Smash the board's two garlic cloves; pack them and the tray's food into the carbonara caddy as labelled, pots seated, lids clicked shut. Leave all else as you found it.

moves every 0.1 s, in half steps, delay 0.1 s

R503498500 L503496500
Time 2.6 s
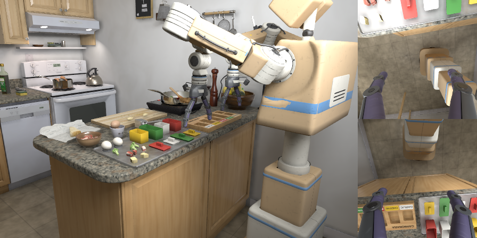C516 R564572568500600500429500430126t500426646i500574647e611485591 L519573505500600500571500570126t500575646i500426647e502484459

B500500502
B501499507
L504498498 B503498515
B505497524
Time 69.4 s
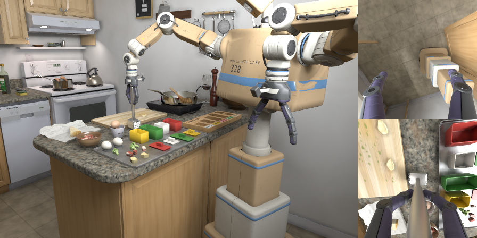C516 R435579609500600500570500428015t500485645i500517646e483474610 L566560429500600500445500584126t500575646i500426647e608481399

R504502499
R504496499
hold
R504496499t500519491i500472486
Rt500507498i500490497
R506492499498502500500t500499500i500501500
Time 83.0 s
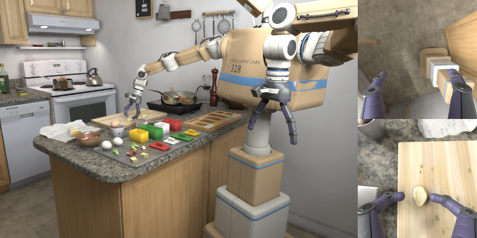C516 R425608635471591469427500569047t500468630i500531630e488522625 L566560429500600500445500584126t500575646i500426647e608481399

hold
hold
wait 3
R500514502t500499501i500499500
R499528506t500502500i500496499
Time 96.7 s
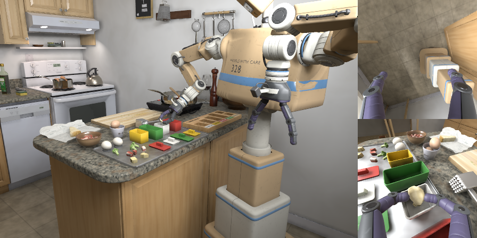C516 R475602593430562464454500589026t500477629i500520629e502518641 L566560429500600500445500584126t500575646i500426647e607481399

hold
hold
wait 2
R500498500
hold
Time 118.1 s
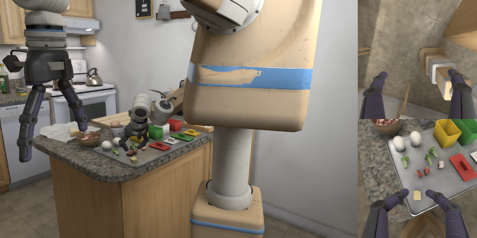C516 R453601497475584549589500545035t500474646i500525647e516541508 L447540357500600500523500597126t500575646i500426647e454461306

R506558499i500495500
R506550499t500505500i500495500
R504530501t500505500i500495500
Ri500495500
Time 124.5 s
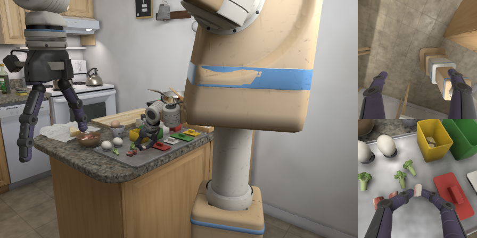C516 R461611528472584547585500553011t500486646i500514646e541552499 L447540357500600500523500597126t500575646i500426647e454461306

R505432511i500488495e498480552
R510428531500498500500
R517432553
R524456575500498500500
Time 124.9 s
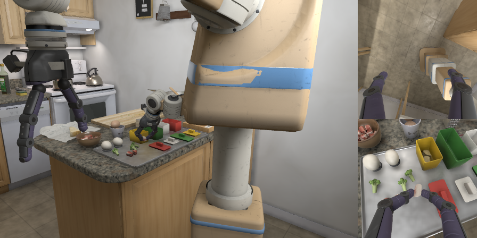C516 R462598532471584546584500554011t500487646i500514646e544548508 L447540357500600500523500597126t500575646i500426647e454461306

R528480593500496500500
R534496602
R536500603502498501500
R533502603502498501500
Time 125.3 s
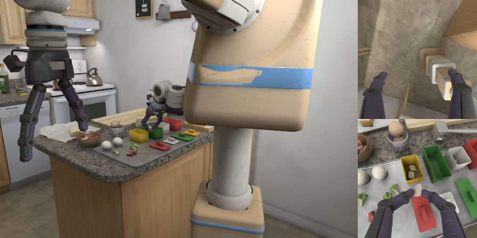C516 R467594551470584545583500556011t500487646i500514646e544552495 L447540357500600500523500597126t500575646i500426647e454461306

R533502603
R533500600502498501500e461494514
R534500599502498501500
R534498599500498500500
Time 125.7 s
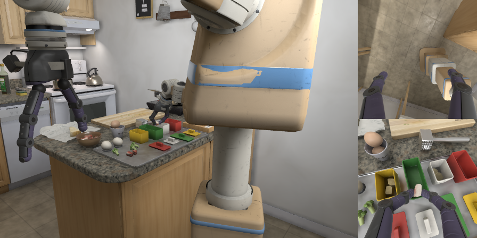C516 R474595572469584545582500557011t500487646i500514646e536552496 L447540357500600500523500597126t500575646i500426647e454461306

R533498600500498500500
R531498599502496501500
R531496599
R532498598500498500500
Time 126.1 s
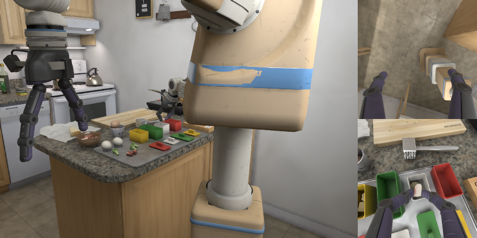C516 R480595594468584544581500559011t500487646i500514646e530546509 L447540357500600500523500597126t500575646i500426647e454461306

R531502592501498498500
R525510576
R520516555
R512510525500500500500
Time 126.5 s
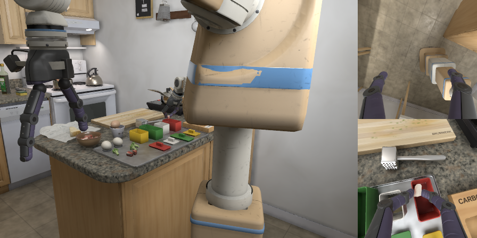C516 R485597611467584544580500560011t500487646i500514646e529536524 L447540357500600500523500597126t500575646i500426647e454461306

hold
R502496497
hold
hold
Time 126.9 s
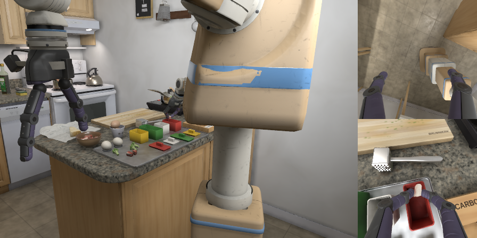C516 R486598614467584544580500560011t500487646i500514646e529534526 L447540357500600500523500597126t500575646i500426647e454461306

hold
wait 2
R502496494
hold
R502496494
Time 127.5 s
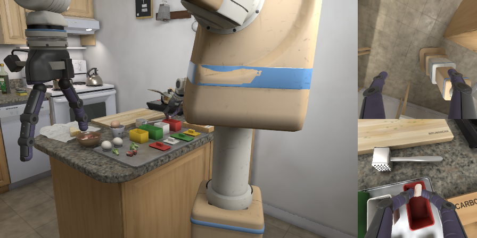C516 R486598613468584544580500560011t500487646i500514646e529535526 L447540357500600500523500597126t500575646i500426647e454461306

hold
hold
R501492498t500506498i500491497
Rt500502499i500497499
R502492497t500499500i500501500
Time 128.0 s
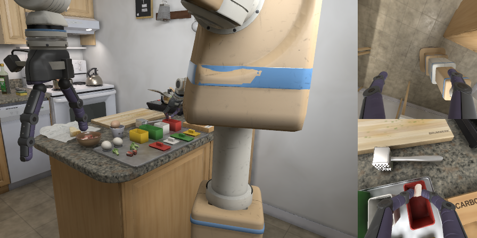C516 R486598613468584544580500560011t500486646i500515646e529535525 L447540357500600500523500597126t500575646i500426647e454461306

R500492493t500497500i500503500
R494486474498502499500t500495500i500505500
R484480450494506498500t500484500i500515500
R473480423491510496500t500486500i500512500
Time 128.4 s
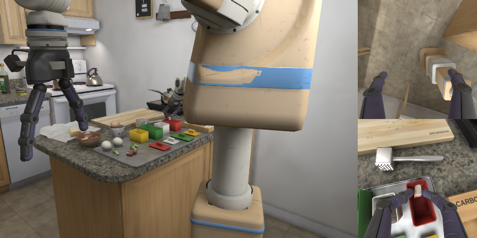C516 R484596609469585543581500558024t500480646i500520647e528538521 L447540357500600500523500597126t500575646i500426647e454461306

R467486407489512495500t500491500e495536443
R462492396487514494500
R462496396487514494500
R461498398486512495500
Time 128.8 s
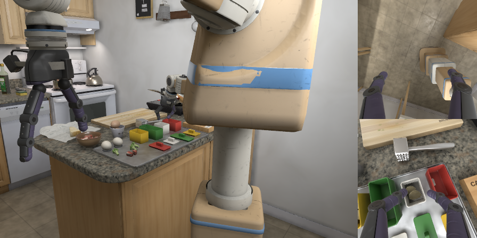C516 R477595589476589538586501550042t500471646i500529647e528545509 L447540357500600500523500597126t500575646i500426647e454461306

R462498396486512495500
R462498396487514494500
R462498396487514494500
R464498400486512495500
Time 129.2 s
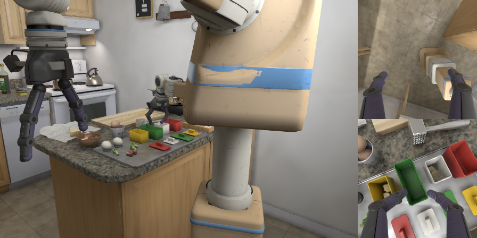C516 R469595567483593532591502542042t500471646i500529647e529548503 L447540357500600500523500597126t500575646i500426647e454461306

R464498400486512495500
R464496400487512494500
R463496399487514494500
R463496399486514495500
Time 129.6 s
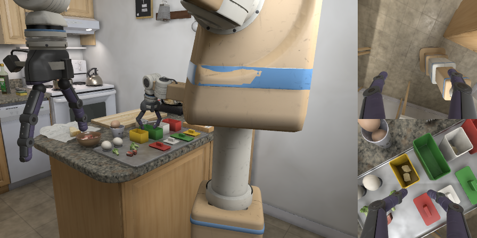C516 R461595546490596525594502533042t500471646i500529647e528548502 L447540357500600500523500597126t500575646i500426647e454461306

R463498402486512495500
R466504406486512495500
R468512412488512496500
R475520427491510496500
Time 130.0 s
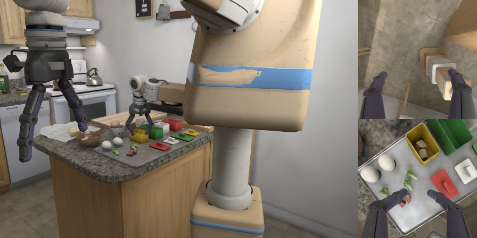C516 R454596526495598518597501524042t500471646i500529647e521547499 L447540357500600500523500597126t500575646i500426647e454461306

R481522446491508496500
R490514472
hold
hold
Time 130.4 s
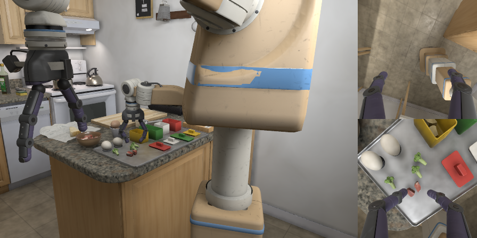C516 R451600518497599514598500521042t500471646i500529647e517546495 L447540357500600500523500597126t500575646i500426647e454461306

hold
hold
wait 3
R503498502
hold
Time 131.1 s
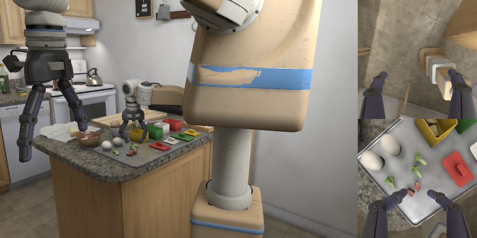C516 R451600519497599514598500521042t500471646i500529647e518547495 L447540357500600500523500597126t500575646i500426647e454461306

R503498502
hold
hold
R502524501t500505500i500495500
R502548501
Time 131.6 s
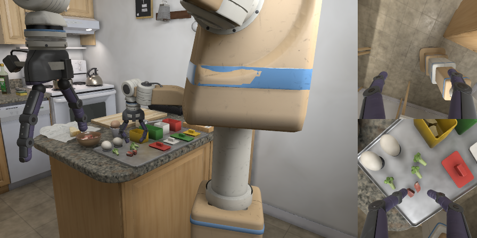C516 R451600519497599514598500521042t500471646i500529647e517547495 L447540357500600500523500597126t500575646i500426647e454461306

R503558499t500505500i500495500
R501552498t500505500i500495500e494500484
R501532498t500505500i500495500
Rt500505500i500495500
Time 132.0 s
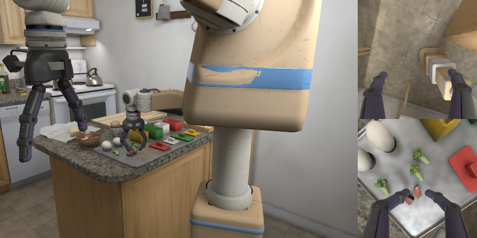C516 R451611519497599514598500521031t500477646i500524647e516547491 L447540357500600500523500597126t500575646i500426647e454461306

R504498501t500505500i500495500
Rt500505500i500495500
Rt500505500i500495500
Rt500505500i500495500
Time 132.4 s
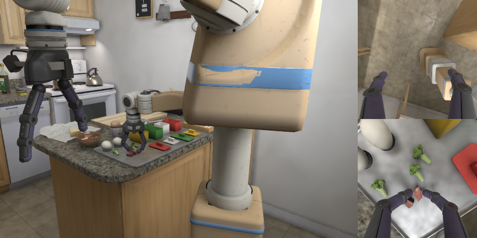C516 R451613519497599514598500521019t500483646i500518647e517547491 L447540357500600500523500597126t500575646i500426647e454461306

Rt500501500i500498500
R503494499t500503499i500495498
R504482501t500506497i500490496
R503464502t500509496i500487494
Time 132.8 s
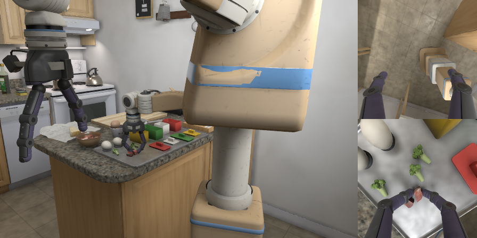C516 R451612519497599514598500521015t500485646i500516647e517547491 L447540357500600500523500597126t500575646i500426647e454461306

R503442507503496502500i500488495
R506426512508492503500t500509497i500488496
R521428536512488504500
R532442563513486506500
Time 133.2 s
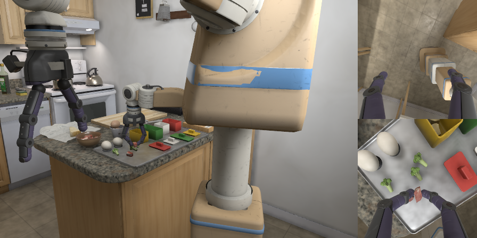C516 R452600521495598518597501525012t500486646i500515646e521547498 L447540357500600500523500597126t500575646i500426647e454461306

R539468585511486505500
R542488597511488505500
R545496604512488504500
R546498602514488505500
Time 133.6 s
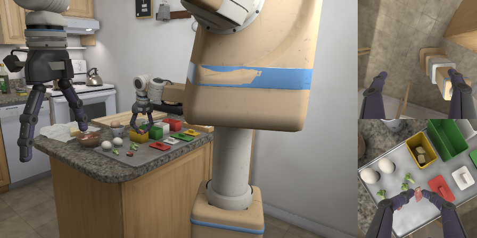C516 R458594537489597524594502533012t500487646i500515646e527548501 L447540357500600500523500597126t500575646i500426647e454461306

R544500601513488506500
R546500602513488506500
R546500602512488504500
R547498605514488505500
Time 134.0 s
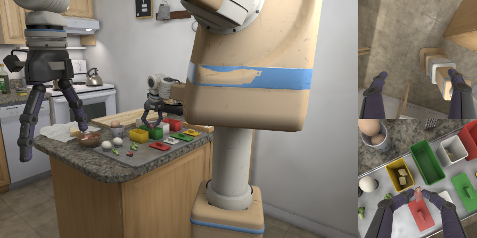C516 R468595561483593531591503542012t500487646i500515646e531549501 L447540357500600500523500597126t500575646i500426647e454461306

R544498601514488505500e496494517
R546498602513488506500e495490525
R546498602513488506500
R546500600513488506500
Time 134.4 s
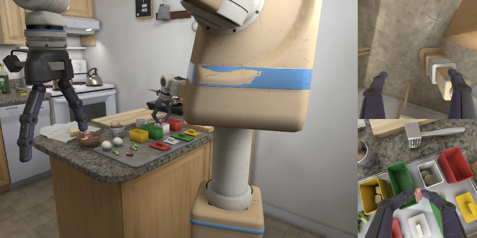C516 R477595583476590537586502550012t500487646i500515646e529547506 L447540357500600500523500597126t500575646i500426647e454461306

R546500600514488505500
R542502594513490506500
R534510577511490505500
R526518554508492503500
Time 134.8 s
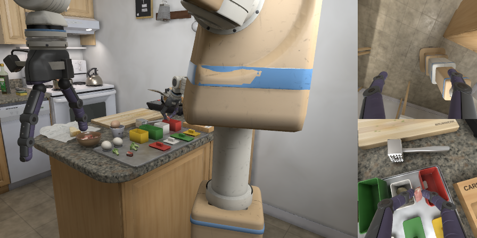C516 R486596603469585542582501557012t500487646i500515646e529541517 L447540357500600500523500597126t500575646i500426647e454461306

R516512530506496502500
hold
R502496497
hold
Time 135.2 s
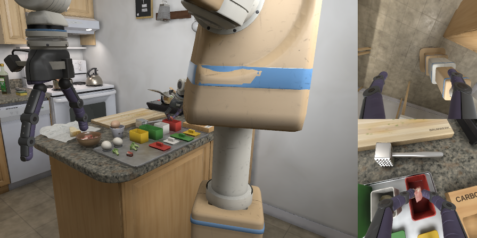C516 R488599610467584544580500560012t500487646i500515646e530539520 L447540357500600500523500597126t500575646i500426647e454461306

hold
hold
hold
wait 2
R502494494
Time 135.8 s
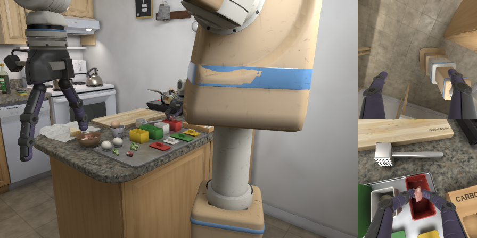C516 R488599609467584544580500560012t500487646i500515646e530540520 L447540357500600500523500597126t500575646i500426647e454461306

hold
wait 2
R501496498t500504498i500494498
R501494498t500501500i500499500
Rt500498500i500502500
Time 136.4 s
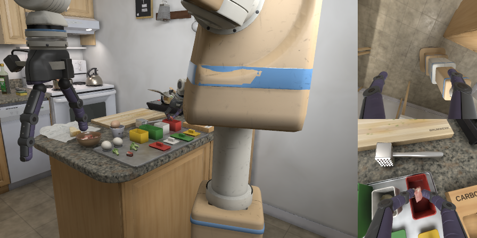C516 R488598609468584544580500560013t500486646i500515646e530540520 L447540357500600500523500597126t500575646i500426647e454461306

R500492493t500496500i500504500
R492484473500496500500t500488500i500510500
R482478449500492500500t500485500i500514500
R471482422500490500500t500489500i500509500
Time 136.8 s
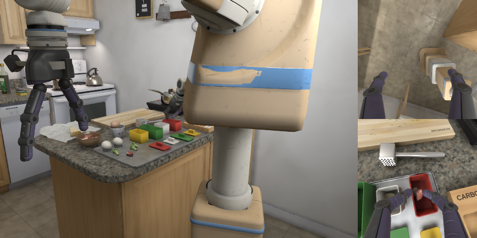C516 R486596604466584543579500562032t500475646i500524647e530543515 L447540357500600500523500597126t500575646i500426647e454461306

R462490403500488500500t500496500
R458494396500486500500e503530429
R457496393500486500500e507526430
R458498396499486502500e509522434
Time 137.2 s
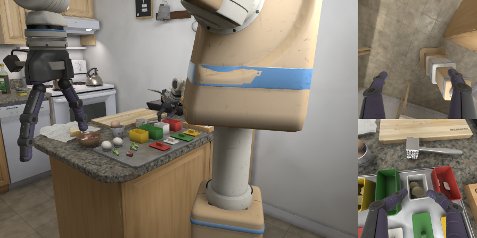C516 R478595584463584540573499569040t500471646i500528647e530549500 L447540357500600500523500597126t500575646i500426647e454461306

R456498394499486502500
R458498396500486500500
R459498394500486500500
R461498398497488501500
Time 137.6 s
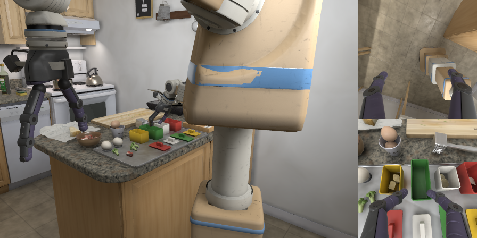C516 R470595565460584537567499574040t500471646i500528647e533552490 L447540357500600500523500597126t500575646i500426647e454461306

R458498396497486501500
R458498396500486500500
R458498398500486500500
R458498398499486502500e526502511
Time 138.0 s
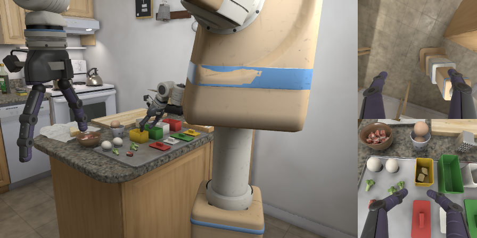C516 R459595540456584532559499581040t500471646i500528647e541554483 L447540357500600500523500597126t500575646i500426647e454461306

R458498398499486502500e518500520
R461506402500486500500e507498522
R464512407498486499500e494498515
R471520426497490501500
